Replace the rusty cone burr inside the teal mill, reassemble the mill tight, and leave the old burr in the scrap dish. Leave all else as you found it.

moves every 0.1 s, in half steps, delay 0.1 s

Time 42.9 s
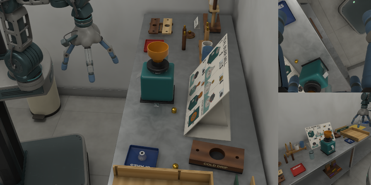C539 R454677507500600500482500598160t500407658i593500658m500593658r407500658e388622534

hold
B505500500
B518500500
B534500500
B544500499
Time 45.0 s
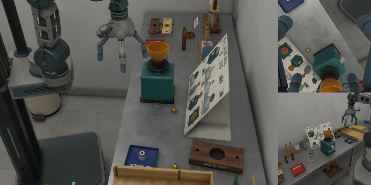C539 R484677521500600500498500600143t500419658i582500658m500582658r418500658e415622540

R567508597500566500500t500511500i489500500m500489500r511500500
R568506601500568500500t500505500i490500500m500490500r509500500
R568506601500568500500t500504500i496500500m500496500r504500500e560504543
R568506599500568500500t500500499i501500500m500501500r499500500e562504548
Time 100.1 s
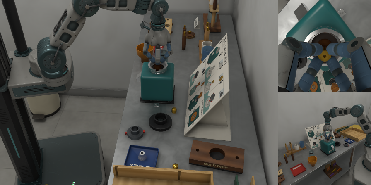C539 R518716568500600500600500506017t500482655i518500656m500518656r482500656e449636551

R500498500500390500500
R500496500500390500500
R500496500500388500500
R500496500500388500500
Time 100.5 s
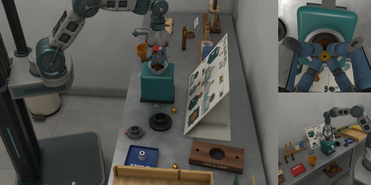C539 R518716569500600500563500577017t500482655i518500656m500518656r482500656e449637551

R500496500500390500500e499506498
R500494500500390500500
R500494500500388500500
R500494500499388498500
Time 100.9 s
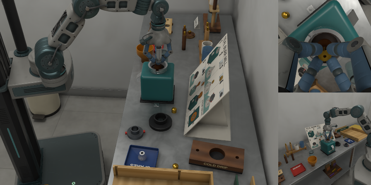C539 R518716569500600500486500599017t500482655i518500656m500518656r482500656e449638551

R500494500499390498500
R500494500500390500500e497506499
R500494500500390500500
R500492500500388500500
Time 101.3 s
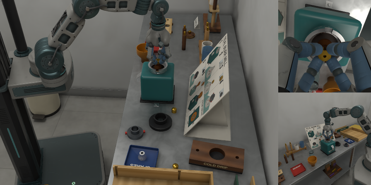C539 R518716569500600500418500557017t500482655i518500656m500518656r482500656e449638551

R500494500500396500500
R500494500500434500500
hold
hold
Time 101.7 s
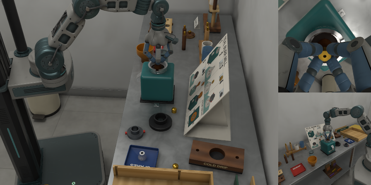C539 R518716569499600500400499501017t500482655i518500656m500518656r482500656e449638551

hold
R499496498t500508496i487500493m500486493r514500493
Rt500501500i501500500m500501500r501500500
R500498500t500498500i502500500m500502500r498500500
R500498500500508500500t500496500i504500500m500504500r496500500
R497500499500546500500t500492500i507500500m500507500r492500500
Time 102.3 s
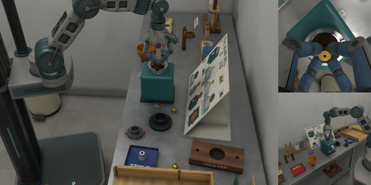C539 R518716569500600500400500501021t500481656i520500656m500521657r480500657e449638551

R497502499500588500500t500492501i507500501m500508500r491500500e497506497
R500502500500608500500r494500500
R500500500500610500500i503500501
R501500502500610500500t500499501m500501501r499500501
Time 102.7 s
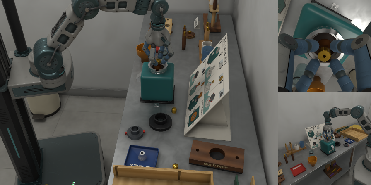C539 R518716568500600500415500552036t500472657i527500657m500528657r472500657e449639550

R500500500500612500500
R499500498500612500500
R500500500500610500500i501500500e500502500
R501500502500610500500
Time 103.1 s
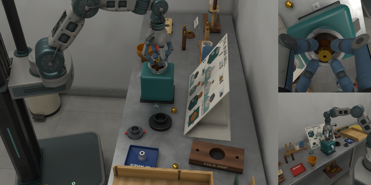C539 R518716568500600500481500598039t500471657i528500657m500529658r471500658e449637551

R500500500500612500500
R500500500501612502500
R498500501501610502500
R500498500500610500500e497500499
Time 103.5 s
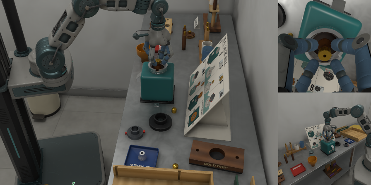C539 R518716569500600500559500581039t500471657i529500657m500529658r471500658e449637551

R500498500500610500500
R500500500500610500500
R500500500500612500500
R500500500500612500500e499502498
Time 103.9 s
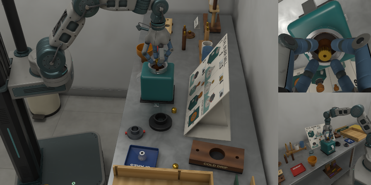C539 R518716569500600500599500512039t500471657i529500657m500529658r471500658e450637551

R499500498500610500500
R499500498500610500500
R501500502500610500500
R501500502500612500500
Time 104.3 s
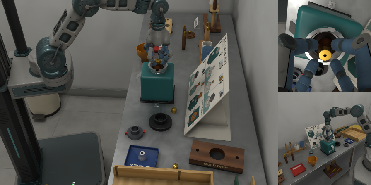C539 R518716568500600500576500435039t500471657i529500657m500529658r471500658e450636551

R500500500499612498500e498500501
R500500500499610498500
R499498498500610500500
R500498500502610499500
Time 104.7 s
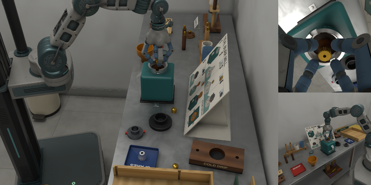C539 R518716568500600499504499400039t500471657i529500657m500529658r471500658e450636552

R500500500500612500500
R500500500500612500500e500502500
R501500502500604500500
R500500500500564500500
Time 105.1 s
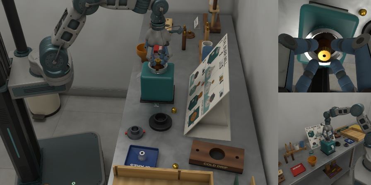C539 R518716569500600500429500430039t500471657i529500657m500529658r471500658e450635552

R500500500500524500500
hold
hold
R500500500500498500500t500506500i495500500m500493500r507500500
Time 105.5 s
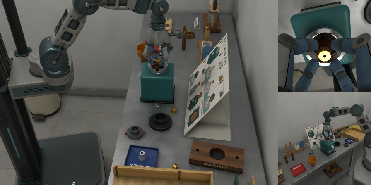C539 R518716568500600500412500453039t500471657i529500657m500529658r471500658e450635552

Rt500512500i489500500m500487500r513500500
R500500500500498500500t500511500i489500500
Rt500503499i496500499m500495498r505500498
Rt500508495i488500494m500486492r514500492
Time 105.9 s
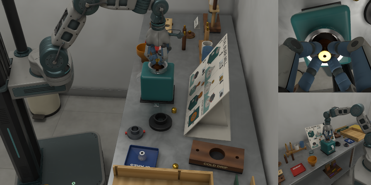C539 R518716569500600500412500452021t500480658i521500658m500521659r480500659e450635552

R500500500500492500500t500515491i479500488m500477486r524500486
R500498500500454500500t500513493i482500490m500480489r521500489
R500496500500412500500t500513493i482500489m500479488r521500488
R500496500500392500500i482500490
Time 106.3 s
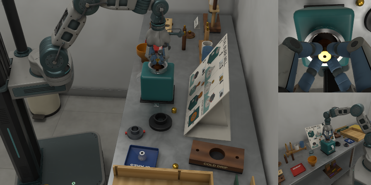C539 R518716569500600500426500433018t500482656i519500656m500519657r481500657e450635552

R499496498500390500500t500514492i479500488m500477486r523500486
R499496498500390500500t500516491i477500486m500474484r526500484e496508495
R500496500502388499500t500517491i475500485m500473483r527500483
R500496500502388499500
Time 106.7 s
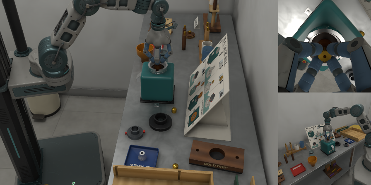C539 R518716569500600500498500400018t500482656i519500656m500519656r482500657e450636552

R500496500500388500500
R500496500500390500500
R500496500500390500500
R500496500500388500500
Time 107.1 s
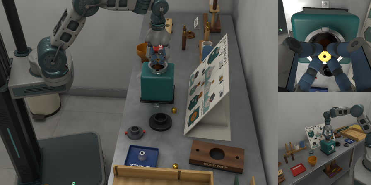C539 R518716569500600500572500431017t500482656i519500656m500518656r482500657e450636551

R500496500500388500500e499506498
R500496500500390500500
R500496500500390500500
R500496500500388500500
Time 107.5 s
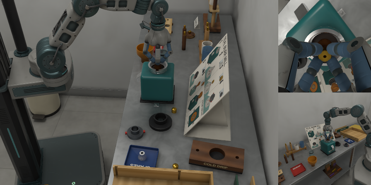C539 R518716568500600500600500506017t500482656i519500656m500518656r482500657e449637551

R500496500500388500500e499506498
R500496500500388500500
R500496500500390500500
R500496500500390500500
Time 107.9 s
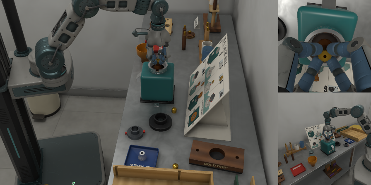C539 R518716568500600500563500578017t500482656i519500656m500518656r482500656e449638551

R500494500500388500500
R500494500500388500500e499508498
R498494501500390500500
R498492501499390498500
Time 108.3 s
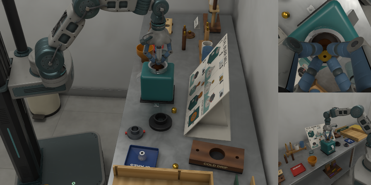C539 R518716569500600500486500599017t500482656i519500656m500519656r482500656e449638551

R500492500500388500500
R500492500500388500500
R500492500500388500500
R497492499499390498500
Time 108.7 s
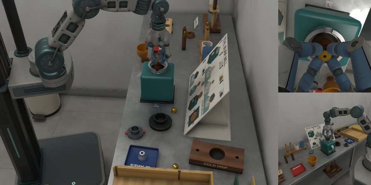C539 R518716569499600500418500557017t500482656i519500656m500519656r482500656e450638551

R497492499499398498500e496504500
R499492498500434500500
hold
hold
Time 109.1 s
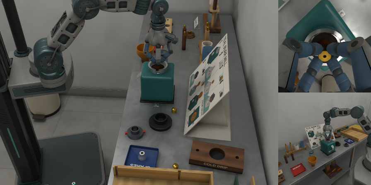C539 R518716569500600500400500500017t500482656i518500656m500519656r482500657e449639551

hold
R500494500t500508496i487500493m500486493r514500493
R500496500t500501500i501500500m500501500r501500500
Rt500498500i502500500m500502500r498500500
R497498499500508500500t500496500i504500500m500504500r496500500
R497500499500546500500t500492500i507500500m500507499r492500499
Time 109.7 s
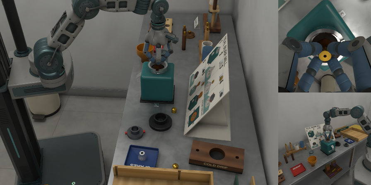C539 R518716569500600500400500501022t500480656i521500656m500521657r479500657e449639551

R498502501500584500500t500491501i507500501m500507500r491500500
R500500500500602500500t500494501r494500500
R500500500500606500500i503500501
R500500500500608500500e500502500
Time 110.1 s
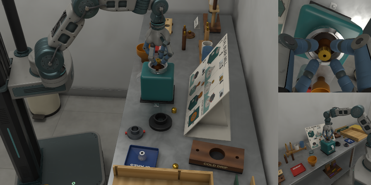C539 R518716568500600500419500558037t500471657i527500657m500528657r471500657e449638551

R500500500500608500500
R500500500500606500500
R500502500500606500500
R500500500500606500500
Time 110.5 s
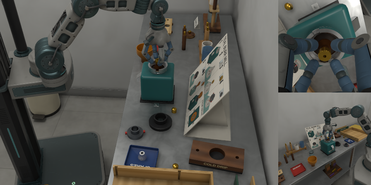C539 R518716568500600500485500599038t500471657i528500657m500528657r471500657e449638551

R500498500500608500500e502506499
R500500500500608500500
R500500500502606499500
R500500500502606499500
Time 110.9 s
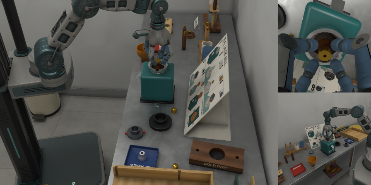C539 R518716568500600499560500580038t500471657i528500657m500528657r471500657e449638551

R500500500500606500500
R500500500501608502500
R500500500501600502500
R499500498500562500500
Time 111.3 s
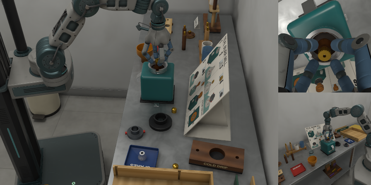C539 R518716569500600500599500513038t500471657i528500657m500528657r471500657e449637551

hold
R498500501500504500500
hold
hold
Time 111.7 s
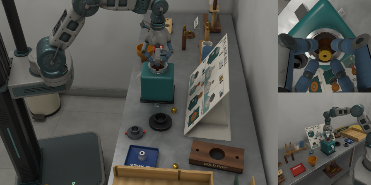C539 R518716568500600500600500495038t500471657i528500657m500528657r471500657e449636551

Rt500505500i494500500m500495500r505500500
R503498501500498500500t500511500i488500500m500489500r511500500
Rt500511500m500489500r511500500
R500500500t500502499i497500498m500497499r503500499
Rt500507496i488500494m500490495r511500495
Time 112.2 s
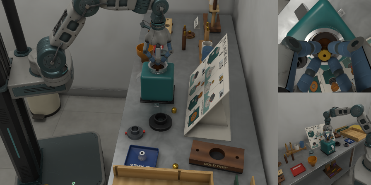C539 R518716569500600500600500495022t500480658i520500658m500520657r479500657e450636551

R500500500500492500500t500513493i480500488m500481489r519500489
R500500500500454500500t500512494e497510497
R500498500500416500500t500512494i480500489m500482490r518500490
R500498500500398500500
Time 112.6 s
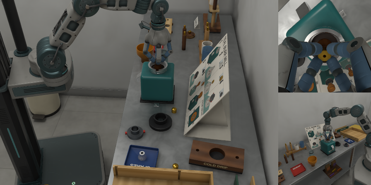C539 R518716569500600500600500510018t500481656i518500656m500518656r481500656e449637551

R500498500500394500500t500513493i478500487m500479488r521500488
R500498500500392500500t500515492i475500485m500477486r523500486
R500498500500392500500t500516491i474500484m500475485r525500485
R500496500500394500500r524500485
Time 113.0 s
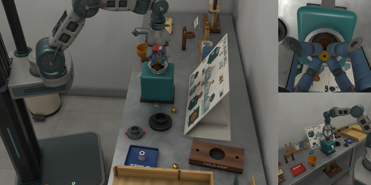C539 R518716569500600500564500577017t500482656i518500656m500518656r482500656e449637551

R500496500500394500500e499508498
R500496500500392500500
R500494500502392499500
R500494500500394500500
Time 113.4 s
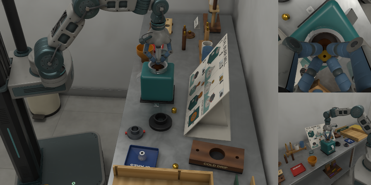C539 R518716569500600500490500600017t500482656i518500656m500518656r482500656e449638551

R500494500499394498500
R500494500499392498500
R500494500500392500500e500504500
R500500500500394500500
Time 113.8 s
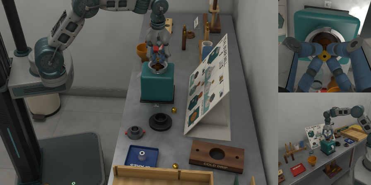C539 R518715569500600500422500563017t500482656i518500656m500518656r482500656e449637551

R500502500500402500500
R500500500500438500500
R500500500500476500500
hold
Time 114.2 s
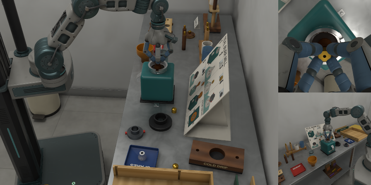C539 R518715569500600500400500502017t500482656i518500656m500518656r482500656e449638551

Rt500510495i481500490m501483490r517500491
R500496500i482500490m501483491r516500491
R500478500m501483491
R497454499500502500500m501483491
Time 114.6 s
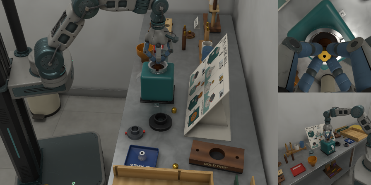C539 R518715569500600500400500500018t500482656i518500656m500518656r481500656e449638551

R495426494500508500500
R488408484500516500500e485486491
R472412462500524500500t500512494i479500488m501481489r519500489
R454432440500530500500t500514493i477500486m501478487r522500487
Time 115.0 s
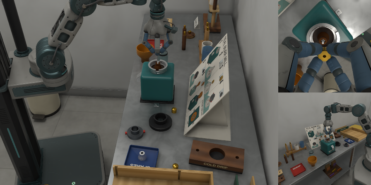C539 R517700567501600500400501506018t500481656i518500656m500518656r481500656e446635550

R441464419501532502500t500515492i474500484m501475485r525500485
R430498407499534503500m501475485
R430532405499536503500m501475485
R434558414500538500500m501476485
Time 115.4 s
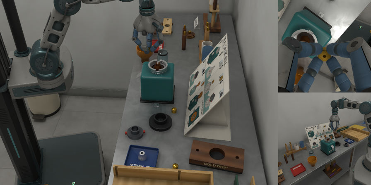C539 R505692551500600500404500529017t500482656i518500656m500518656r482500656e433630542

R449586433500538500500
R463606449500536500500
R475618465500536500500
R483622477500536500500e513526490
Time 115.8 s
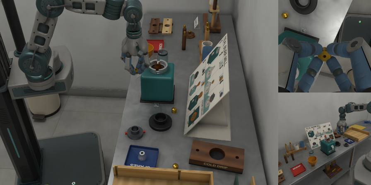C539 R493710536500600500416500555017t500482656i518500656m500518656r482500656e423629536

R487626486500536500500
R492628493500536500500
R498624496500532500500
R501616497499528498500
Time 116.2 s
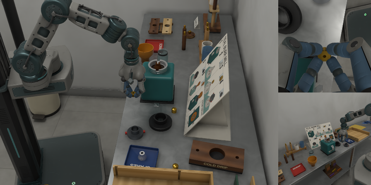C539 R490737532500600500434499575017t500482656i518500656m500518656r482500656e428635534

R499600498499518498500
R500580500499510498500
R500552500
R500528500
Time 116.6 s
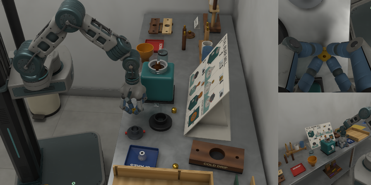C539 R490759532500600500446500584017t500482656i518500656m500518656r482500656e438643533

R500510500
Rt500510495i481499490m501483490r517499491
Ri482499490m501484491r516499491
Ri482499490m501483491r516499491
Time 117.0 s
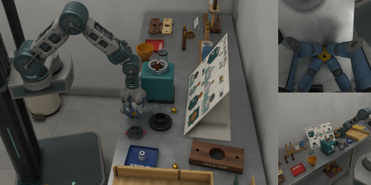C539 R490762531500600500446500584018t500481656i518500656m500518656r481500656e440645533

Rt500507497i486499493m501487494r513499494
Rt500502499i495500498m500496498r504500498
R500500500t500499500i501500500m500501500r499500500
Rt500497500i503500500m500503500r497500500
R500496500500498500500t500496500i504500500m500504500r496500500
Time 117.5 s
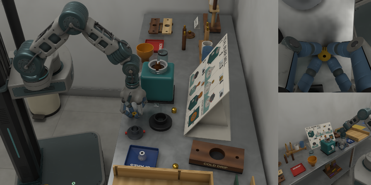C539 R490762531500600500446500584021t500480656i520500657m500520656r480500656e440645533

R500480500e487496500
R501458502500502500500i504500500m500503500
R502428504500508500500t500497501i504500501m500503501r497500501
R503406505501514502500t500497501m500503501r497500501
